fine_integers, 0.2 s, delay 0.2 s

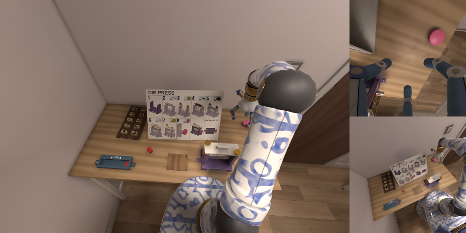R 524 -180 156, -3 -11 -99, -20 -97 11, 71, tips 0 -43 146, 38 22 146, -38 21 147. Base. Camera 17 156 743, 65 4 -76, 7 -100 0
52401,-18007,15572,30118,-3099,-250,7066,0,-4331,14616,3756,2158,14646,-3766,2148,14676,0,0,0

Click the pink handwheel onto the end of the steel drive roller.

58176,-25062,11595,29876,-1879,-97,7064,0,-4345,14615,3790,2146,14641,-3796,2155,14677,1,-2,-3
